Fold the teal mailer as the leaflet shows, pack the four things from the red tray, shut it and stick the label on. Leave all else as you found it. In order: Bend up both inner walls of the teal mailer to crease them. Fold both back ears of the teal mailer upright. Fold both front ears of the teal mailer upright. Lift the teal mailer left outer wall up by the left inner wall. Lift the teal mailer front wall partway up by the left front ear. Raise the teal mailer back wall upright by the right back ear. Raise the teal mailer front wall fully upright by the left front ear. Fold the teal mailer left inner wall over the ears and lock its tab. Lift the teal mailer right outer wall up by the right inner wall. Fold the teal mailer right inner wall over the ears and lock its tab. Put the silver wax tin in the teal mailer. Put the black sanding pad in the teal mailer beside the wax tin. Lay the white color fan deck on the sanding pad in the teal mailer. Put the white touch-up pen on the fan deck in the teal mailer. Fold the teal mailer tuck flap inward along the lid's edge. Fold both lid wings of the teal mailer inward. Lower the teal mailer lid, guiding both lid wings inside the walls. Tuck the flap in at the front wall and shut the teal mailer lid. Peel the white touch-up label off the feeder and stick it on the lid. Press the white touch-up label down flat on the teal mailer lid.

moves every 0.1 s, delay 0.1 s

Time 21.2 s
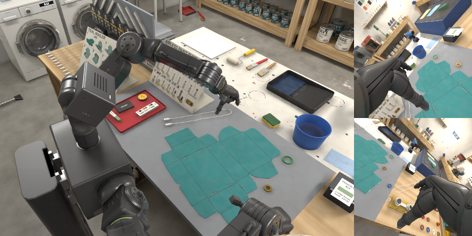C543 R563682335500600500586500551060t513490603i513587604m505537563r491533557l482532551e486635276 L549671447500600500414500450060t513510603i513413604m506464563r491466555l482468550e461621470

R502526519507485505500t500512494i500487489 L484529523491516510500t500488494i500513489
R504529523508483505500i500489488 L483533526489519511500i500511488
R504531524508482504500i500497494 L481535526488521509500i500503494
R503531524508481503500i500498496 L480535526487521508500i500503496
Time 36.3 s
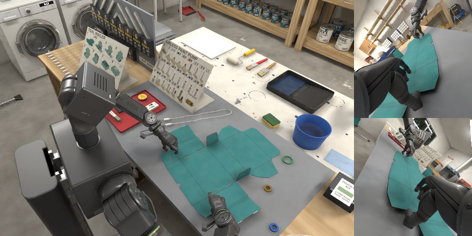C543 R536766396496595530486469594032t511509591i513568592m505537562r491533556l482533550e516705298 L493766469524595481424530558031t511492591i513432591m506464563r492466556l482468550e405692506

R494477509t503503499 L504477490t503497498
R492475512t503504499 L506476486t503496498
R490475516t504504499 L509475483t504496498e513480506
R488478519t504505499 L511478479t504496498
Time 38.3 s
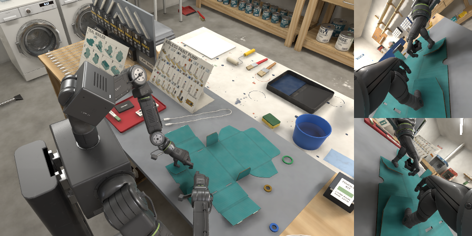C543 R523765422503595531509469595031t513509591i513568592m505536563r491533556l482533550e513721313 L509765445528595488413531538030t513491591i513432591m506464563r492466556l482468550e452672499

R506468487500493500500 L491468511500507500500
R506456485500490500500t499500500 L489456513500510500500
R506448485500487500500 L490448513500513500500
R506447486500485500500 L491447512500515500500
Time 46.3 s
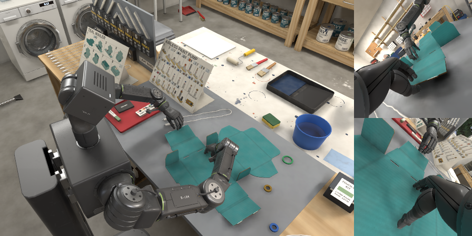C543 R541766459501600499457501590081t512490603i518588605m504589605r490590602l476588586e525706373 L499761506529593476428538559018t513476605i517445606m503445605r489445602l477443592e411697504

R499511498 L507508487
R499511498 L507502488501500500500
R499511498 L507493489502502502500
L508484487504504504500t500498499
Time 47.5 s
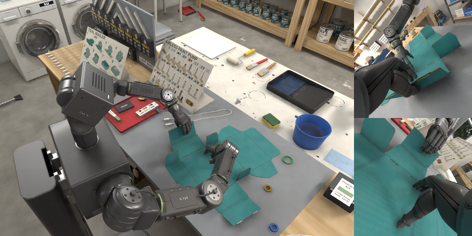C543 R542766459500600502457498590081t513489603i518588605m504589604r490590602l476588586e524707373 L508751490513598486435519573020t512478605i517445606m503445605r489445602l477443592e419691506

L489503506499503493500
Rm498502502 L489507511t502495499
Rm498502502 L493506509
L497504505
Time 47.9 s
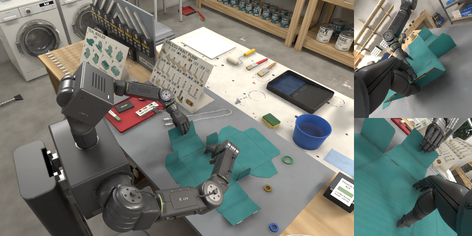C543 R542766459500600502457498590081t513489603i518588605m504589605r490590602l476588586e524707373 L505752492519597485439524576018t512476605i517445606m503445605r489445602l477443592e416691507

hold
Rt500501500
Rt500502500m498502502 Lt501499500
hold
Rm497502501
Rt500499501m497503501 Lt501500500
L501501502
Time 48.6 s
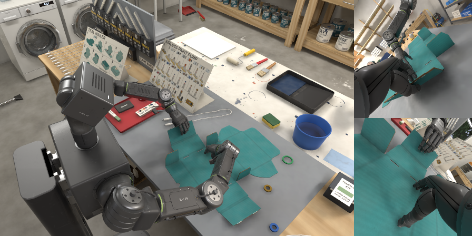C543 R542766459500600503457497590081t513491603i518588605m504589606r490590602l476588586e524707373 L504752492519597485439524576017t513475604i517445606m503445605r489445602l477443592e416691506

Rt500498500
Rm497503501
hold
Lt499500500
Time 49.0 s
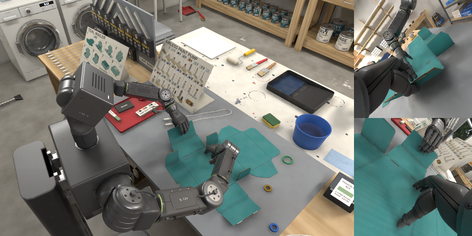C543 R542766459500600503457498590081t513490603i518588605m504589606r490590602l476588586e524707373 L504753493519597485439524576017t514475604i517445606m503445605r489445602l477443592e416692506

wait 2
Rm497503500 Lt499500500i500506500m500505500r500506500l500506500
hold
Rt500499499 Li500507500m500505500r500506500l500506500
Li500507499m500505500r500506500l500506500
Li500507500m500505500r500506500l500506500
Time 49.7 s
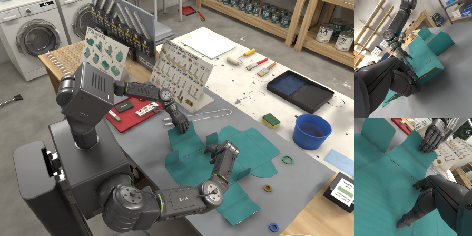C543 R542766459500600502457498590081t513489603i518588605m504589605r490590602l476588586e524707373 L504753493519597485439524576013t513476605i517451606m503450605r489451603l476449592e416692506

Lm500505500r500506499l501506500
Rt501502501m497503502 Lt500498500i500502500m500502500r500505499l501505500
R499510499 Lt501489498i500504498m500501499r500504500l500504500
Rt501503501 Lt502477492i499510495m500504497
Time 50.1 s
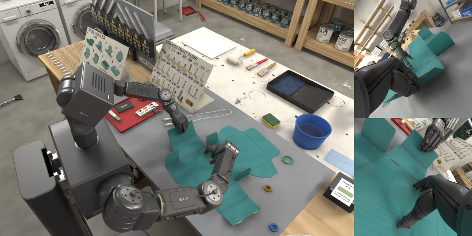C543 R542766459500600502457498590081t513489602i518588605m503590604r490590602l476588586e524707373 L504753493519597485439524576007t513476605i517457606m503455606r489458602l477456592e416692506

Rt501504501 Lt504468484i499515491m500507495r501505498
Rm497504501 L501500501t504468483i499514492m501507496r502507496
Rt500503500 L501498501t505468483i499516492m501507497r502509496l501502499
Rt500503500 L502494500l501503499
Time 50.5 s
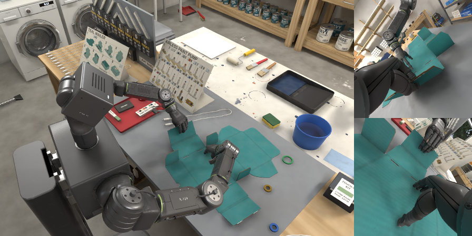C543 R541766459500600502457498590081t513492603i518588605m503590605r490590602l476588586e524707373 L504753493519597485439524576000t513470604i517461604m503458603r489457603l476458592e416692506

Rt500502500 L503488497r502508496
L506482491501500502500r503509496
L510476484504500504500t505468482
Rm498501502 L512475479508500507500
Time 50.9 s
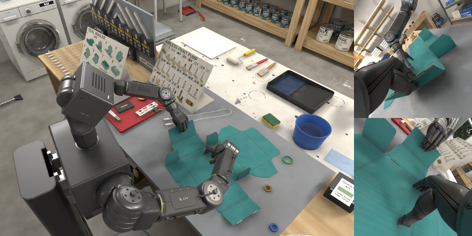C543 R542766459500600502457498590081t513493603i518588605m503591605r490590602l476588586e524707373 L505750492519597485440524576000t513471604i517461604m504459603r489458603l476459592e416690507

L514477477512499510500t505467482m500505497r501507496
L514482477514499512500
Rm498501501 L514485477516499513500e530476501
L514487477517499514500i499514493e534478498
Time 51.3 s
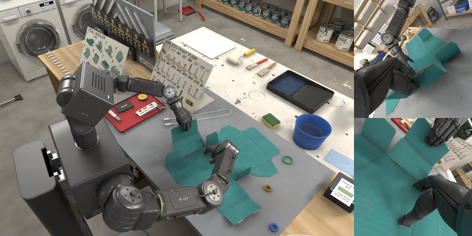C543 R542766459500600502457498590081t513493603i518588605m503591605r490590602l476588586e524707373 L509742485510599496438509578000t513471604i517462604m505460603r490459603l477459592e421685508

L515489476517499514500m499504498r501506497e539479495
L516491475517499514500i499514492
L516493475517499514500
Rm499500501 L517494473514499511500t506467482
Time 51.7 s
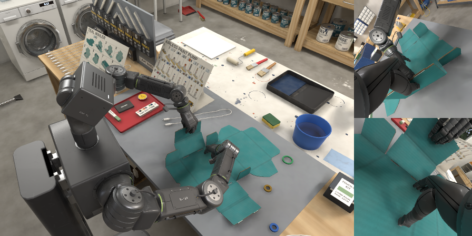C543 R542766459500600502457498590081t513493603i518588605m503591605r490590602l476588586e524707373 L513738478495599515439485578000t512471604i517462604m503459603r490459603l477458592e432678507

L519495469509499507500
L519497469l500503499
L516500473
L512502481i499513493
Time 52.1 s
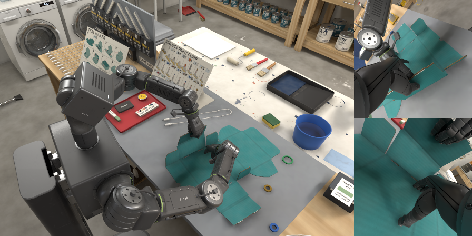C543 R542766459500600502457498590081t513493603i518588605m503591605r490590602l476588586e524707373 L518736470485595528441469575000t512471604i517462604m503460603r490459602l477458592e445675502

Rm499499502
Ll499504499
hold
Rm500498502
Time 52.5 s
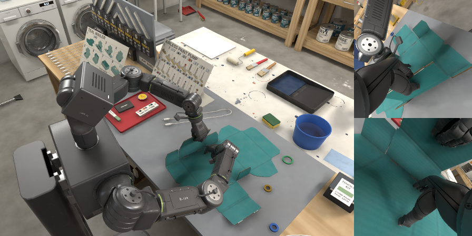C543 R542766459500600502457498590081t513493603i518588605m503591605r490590602l476588586e524707373 L521736465485595528441469575000t513471604i517462604m503460603r490459602l477457593e449675500

Rt501501501
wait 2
Rt501501500m500498503
Rm500497503
hold
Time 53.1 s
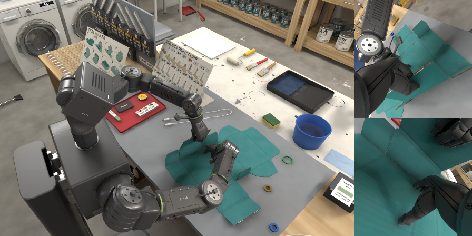C543 R542766459500600502457498590081t513493604i518588605m503591605r490590602l476588586e524707373 L521736465485595528441469575000t513471604i517462604m503460603r490458603l477457593e449675500

Rt501500500
hold
L499502503t505474488i499510495m501503498r500504498l500503499
Rt500501500m500496502 L494500511t501491497i500503498m500501499r500501499l500501500
L489498521t500501500i500499500m500499500r500499500l500499500
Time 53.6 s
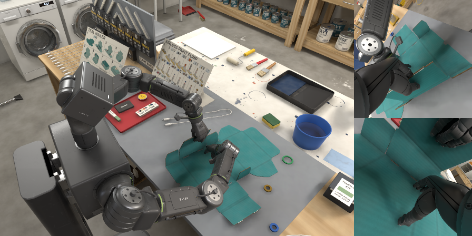C543 R542766459500600502457498590081t513493603i518588605m503591606r490590602l476588586e524707373 L521736465485595528441469575000t513471604i517462604m503459604r489458603l477457593e449675500

L485497526494498496500t500501500i500499500l500499500
L484497527489499493500t500501500i500498500m500498500r500498500l501499499e463503516
L485497526486499489500t500501500i500498500m500497500r500497500l499496500
L485497524485500488500t500504499i500492500m499492500r501493500l499493500
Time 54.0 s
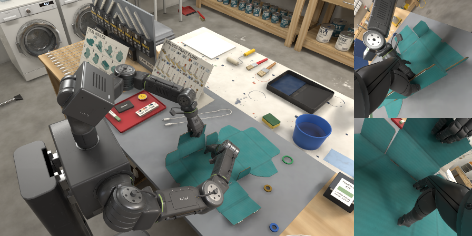C543 R542766459500600502457498590081t514493603i518588605m504590605r490590602l476588586e524707373 L517735472489597521439477576003t512474604i517460604m503458604r489456603l478456593e442676504

L487497523484500488500t500509500i500486501m500488501r501486500l499486500
Rm500496502 L487498522484500488500t500513500i500482501m500485501r500484500l498483499
L488498521484500488500i500484501m501486501r500489500l500486499
Rm500496501 L487496519485500487500r499492500l500491499
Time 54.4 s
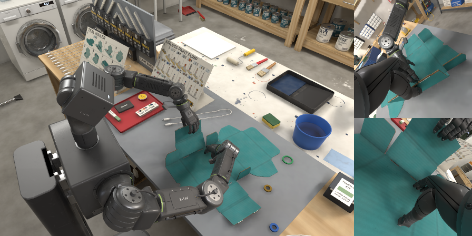C543 R542766459500600502457498590081t513493603i518588605m503590605r490590602l476588586e524707373 L513734478503600504438499578028t512484604i517444605m503444604r490441603l476440592e429679508

L484485509490501488500t500502500i500495500
L480476494497502489500
L475479473507503490500
Rm499496503 L472491455515504490500
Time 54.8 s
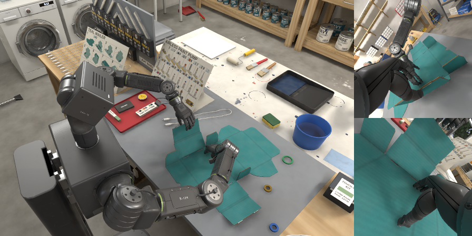C543 R542766459500600502457498590081t513492603i518588605m503590604r490590602l476588586e524707373 L508729480517598495440515578039t512488604i517437605m503437605r489436603l477434592e417681509

L469505443519505491500t501499500
L469515441519505491500t501498500e491497500
Rt500502501 L472529450514504493500t500497500
Rm500495503 L476541464
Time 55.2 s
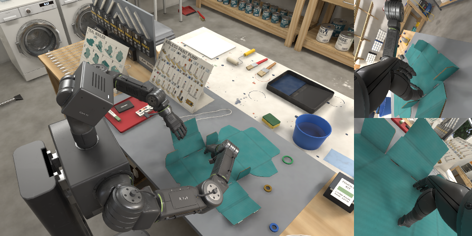C543 R541766459500600502457498590081t513493603i518588605m503590605r490590602l476588586e524707373 L499730464526595514444504583038t513487604i517437605m503437605r489436603l477434592e410678509

L483536479503502498500
L491522490
Rt500501500
hold
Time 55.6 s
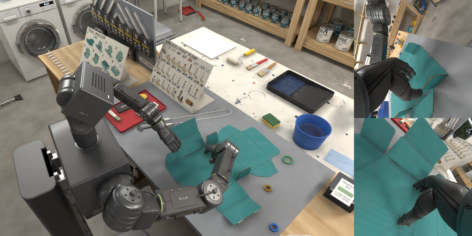C543 R541766459500600502457498590081t513493604i518588605m503590605r490590602l476588586e524707373 L493741457530594517446501584036t512485604i517437605m503437605r489436603l477434592e409682509

hold
Rm500495503
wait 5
Rt499501500
hold
hold
Rm500494502
Rt500502500
hold
hold
hold
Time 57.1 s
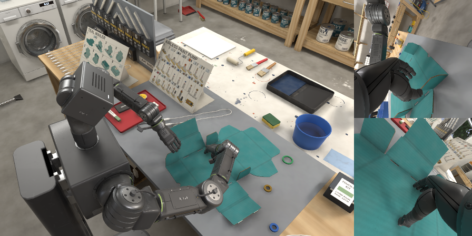C543 R542766459500600502457498590081t513493603i518588605m503590605r490590602l476588586e524707373 L493741457530594517446501584036t512485604i517437605m503437605r489436603l477434592e409682509

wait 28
Rm500493503
hold
hold
hold
hold
hold
hold
hold
hold
hold
hold
L503512502t500495500i500504500m500504500r500506499l500505500
L506522503
L508532505i500504500m500504500r500506500l500505500
L508532505500499500500t500496500i500504500m500504500r500505500l500505500
R499512497 L505524504t500496500i500504500m500504500r500505500l500505500
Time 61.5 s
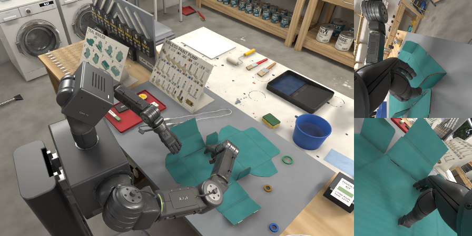C543 R541766459500600502457498590081t513493603i518588605m503590605r490590602l476588586e524707373 L495746457530594517446501584028t512481604i517441605m503441605r489442602l477439592e411685508

Li500504500m500504500r500505500l500505500
L501505501t500496500i500504500m500504500r500505500l500505500
Lt500496500i500504500m500504500r500505500l500505500
Rm501493503 Lt500496500i500504500m500504500r500505500l500505500
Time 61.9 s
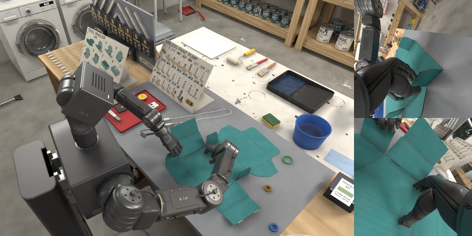C543 R541766459500600502457498590081t513493603i518588605m503590605r490590602l476588586e524707373 L496752458529594518445501584019t513477604i517445605m503445605r489448602l477445592e412687508

Lt500496500i500504500m500504500r500505500l500505500
Lt500496500i500504500m500504500r500505500l500505500
Lt500496500i500504500m500504500r500505500l500505500
Lt500496500i500505500m500504500r500504500l500505500
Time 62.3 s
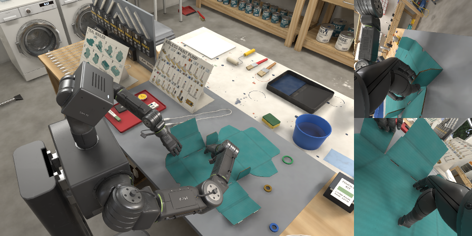C543 R542766459500600502457498590081t513493603i518588605m503590605r490590602l476588586e524707373 L496752458529594518445501584010t513472604i517450605m503450605r489454602l477451592e412687508

Lt500496500i500505500m500504500
Li500505500m500504500
Lt500499500l500501500
Lt501486495i500506497m500502499r501503499l500502500
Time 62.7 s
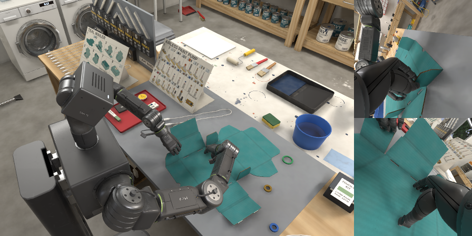C543 R542766459500600502457498590081t513493603i518588605m504590605r490590602l476588586e524707373 L496752458529594518445501584002t513470605i517455606m503455605r489457603l477456592e412687508

Lt503473487i499512494m500505497r501504498
L502500501500500501500t505465479i499516490m501507495r501506497
L505500502499500502500t505467481
L509498505498500503500i499518491m501509496l500501500
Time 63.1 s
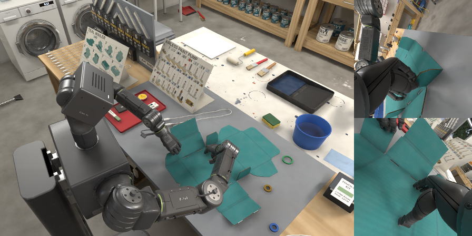C543 R542766459500600502457498590081t513493603i518588605m504590605r490590602l476588586e524707373 L496752459529594518445501584000t513467604i517457605m503456604r489457602l477458592e412687508

Rm500493502 L512497507497500504500
Rt501501501 L517497510497500506500r502507497l500501500
L522499512496500507500m499508495
L527501513496500508500
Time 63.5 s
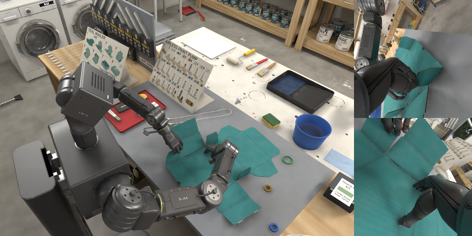C543 R541766459500600502457498590081t513493603i518588605m503590605r490590602l476588586e524707373 L499751460525596515446501584000t514467604i517457605m505457605r489458602l477458592e416686508

L530504513495499508500e529498497
L531509512495499509500r501503499
Rt502501500 L530513511495499509500
Rm502493503 L528517510495500508500
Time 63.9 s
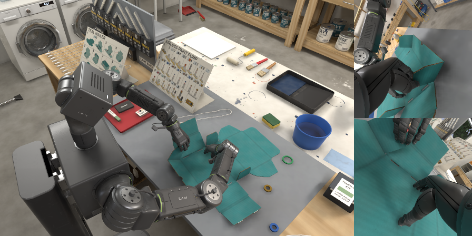C543 R541766459500600502457498590081t512493604i518588605m503590605r490590602l476588586e524707374 L506751463516598509446501584000t514466604i518457605m503456605r490462601l477459592e424686507

L525519508495500508500t503469482m501510494
Rt502500500 L520520507496500507500
L515518506497500505500
Rm501493503 L506508503500500501500m503512493r500501499
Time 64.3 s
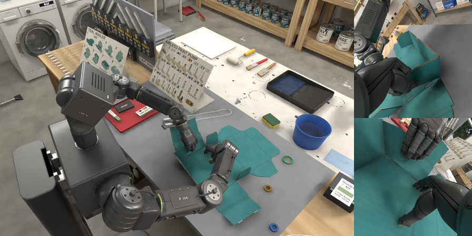C543 R542766459500600502457498590081t513493603i518588605m503590605r490590602l476588586e524707373 L514756466507600504446501584000t512465603i518457605m501454605r491462601l477459592e434689504

L497498499502500498500
R499510497 L489490496504499495500
R499506497 L484487495504500493500
R499500497 L484488496504500493500
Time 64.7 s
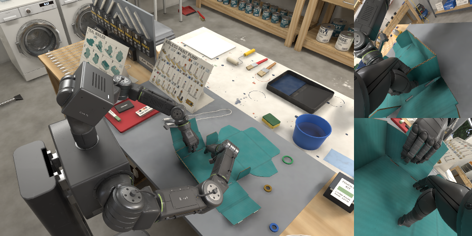C543 R542766459500600502457498590081t513493603i518588605m504590605r490590602l476588586e524707373 L514756466508600505445500584000t512465603i518456605m504454605r491463600l477459592e432688505

R499494497 L485491496503500494500
R499494498t499498500 L489494497
Rt498497500 Lt504471483i498520489r500499500
Rt498497500m500497500
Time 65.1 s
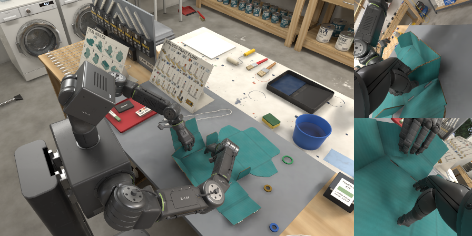C543 R542765459500600500457500590081t514493603i518588605m504586607r490590602l476588586e525706373 L510753465514599507445501584000t513465603i518456605m504455605r491463600l477459592e427687506

Rt499498500m499504498
R499498498m499506498
Rm499506498
hold
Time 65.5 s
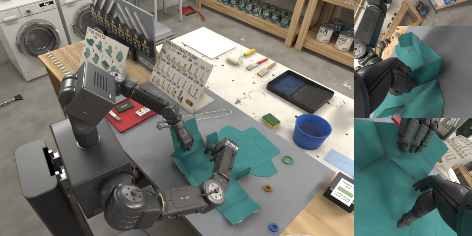C543 R542764459501600498457502590081t513489603i518588605m504587606r490590602l476588586e525706373 L510753465514599508445501584000t513465603i518456605m504455604r491463600l477459592e427686507

hold
R499500499
hold
L499500497
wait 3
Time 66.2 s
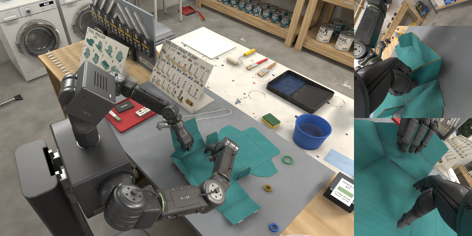C543 R541764459501600498457502590081t513489603i518588605m503590605r490590602l476588586e525706373 L510753465514599508445501584000t513465603i518456605m504455604r491463600l477459592e427686507

hold
R499484499t500505501i500494501m500494500r500494500l500496502 Lt502484493i499510495m500506497
R500469499t500511501i500489501m500489500r500489500l501492504e511486496 Lt501500500i500501500m500501500
R500457500500499500500t500512501i500489500m500488500r500489500l501492504 Lt500501500i500499500m500499500r500499500l500499500
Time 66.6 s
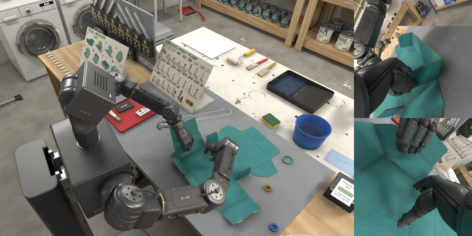C543 R541762459501600498457502590081t513492604i518584606m503586605r490586603l476586587e526705372 L510753465514599508445501584000t513466604i518456605m504455604r491463600l477459592e427686507

R500454499500499500500t500513500m500488500r500489500 Lt500501500i500498500m500498500r500498500l500498500
R504454495501499499500t500512500i500493499m500488500r500489500l500493503 L499499499t500501500i500498500m500497500r500497500l500497500
R509456490501499498500t500512500i500489500m500488500r500489500l500490502 L499493499t500502500i500497500m500497500r500496500l500496500
R517466481502499497500t500505500i500497500m500499500r500494500l500491501 L500474498t500509500i500491500m500492500r500490501l500489500
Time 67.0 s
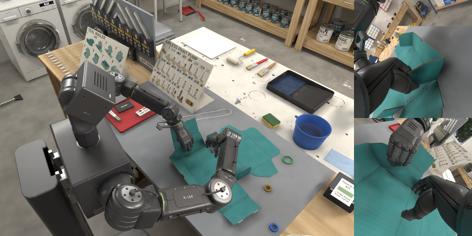C543 R543746458502600499456502590048t513510605i518570605m503569605r490570603l477575592e531698368 L509752465514599508445501584004t513469604i518453606m504452605r491460600l477456592e427686507

R523477473503498496500t501516498i500492499m500497499r500495500l500492500 L503457493500500501500t500514500i499486499m500487500r499482502l499483500e503480504
R527489467504498495500t500502500i500497500m500496500r500496500l500499500 L512455479498498505500t499517501i499482500m500487501r499479502l499481500
R530496464505498494500t500507499i500494499m500496499l500497500 L521465463496496510500t499518500i499482500m500485501r499478502l500480500
R531501463504498493500t501517495i500488498m500492499e507499468 L529484449495496512500t500519500i500482500m500483501r500479501l500481498
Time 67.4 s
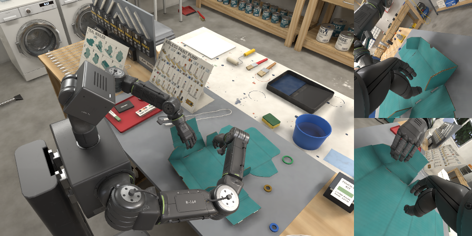C543 R550741451506600502455501589035t513518604i518565605m503565605r490565603l477568592e534696362 L511741462511599507445501583033t513483605i518437605m504439605r490440602l476438592e427682507

R532502463504499493500t500501500i500499500m500499500 L532500443495496511500t500519500i500482500m500481501r500482501l500483496
R532502464504498493500t500493501i500503501 L530512440t500517499i500483499m500479499r500482500l500485494
R531501464505498493500 L527521441498499504500t500512499i500488499e551514470
R530501464505498493500 L522532447r500491499l500494497e544518469
